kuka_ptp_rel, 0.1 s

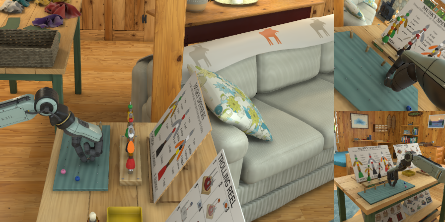R joints 16 10 97 5 -70 -5, 636 -116 909, 1 3 -100, 98 -18 1, 0, tips 20 43 148, 21 70 151, 8 52 86, -14 48 76. Torso joints 755. Camera 200 -1578 1865, 39 80 -45, 91 -42 5

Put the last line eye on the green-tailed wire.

PTP_REL {A1 0.01, A2 0.01, A3 0.49, A4 0.00, A5 -0.48, A6 0.03}
GRIP(0.3)
